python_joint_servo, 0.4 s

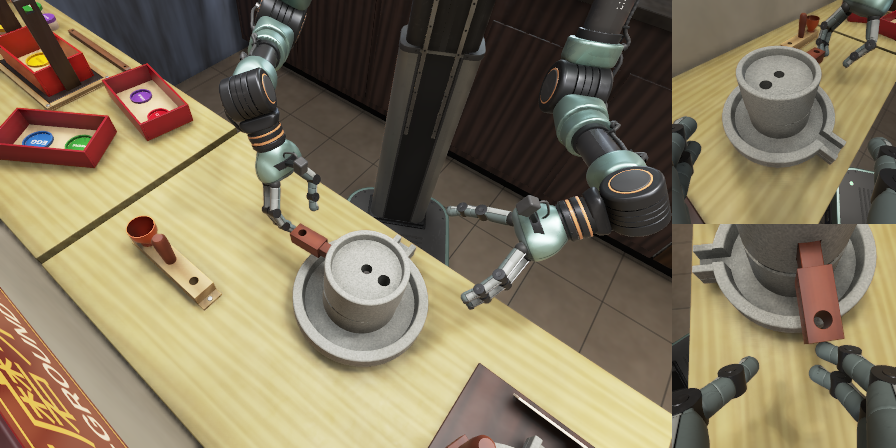R joints -7 23 110 44 -83 41, 439 -243 893, 26 39 -88, 84 -54 1, 47, tips 0 -31 145, 12 36 147, -12 30 147. L joints 13 -2 91 51 -91 16, 518 37 965, 13 -80 -59, -99 -16 -1, 126, tips 0 83 141, 12 -82 142, -12 -82 142. Torso joints 811. Base. Camera 878 -121 1491, -58 -7 -81, -17 98 4
right.servo_j([-0.122, 0.403, 1.926, 0.766, -1.444, 0.718])
right.gripper.move(0.047)
right.move_thumb(0.000, -0.031, 0.145)
right.move_index(0.012, 0.036, 0.147)
right.move_middle(-0.012, 0.030, 0.147)
left.servo_j([0.231, -0.032, 1.588, 0.893, -1.589, 0.285])
left.gripper.move(0.126)
left.move_thumb(0.000, 0.083, 0.141)
left.move_index(0.012, -0.082, 0.142)
left.move_middle(-0.012, -0.082, 0.142)
torso.move(0.811)
base.move(0.000, 0.000, 0.000)

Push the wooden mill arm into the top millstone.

right.servo_j([-0.103, 0.363, 1.926, 0.758, -1.449, 0.683])
right.gripper.move(0.042)
right.move_index(0.012, 0.026, 0.147)
left.servo_j([0.234, -0.023, 1.580, 0.905, -1.586, 0.283])
left.move_thumb(0.000, 0.084, 0.141)
base.move(0.000, 0.000, -0.001)
